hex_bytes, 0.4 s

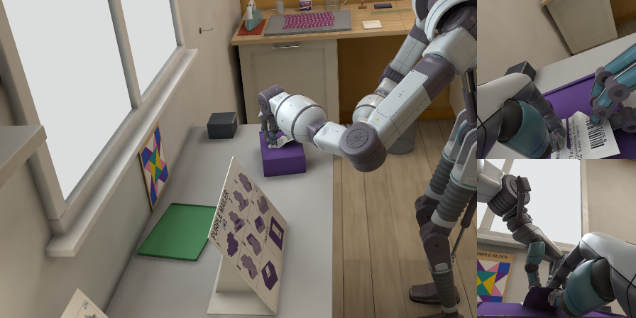R 105 1020 1992, -93 35 -12, -37 -85 37, 0, tips 22 55 152, 30 73 154, 6 65 154. L 16 1026 1989, 0 100 0, 29 0 -96, 0, tips 21 -51 152, 30 -63 154, 6 -62 153. Base. Camera 1941, -6 48 87, 99 11 0

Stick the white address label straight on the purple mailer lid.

800800800800800800FFF8008008008008008007FF7F37F985A81A76C800800800FFF800800800800800800800800800800800800
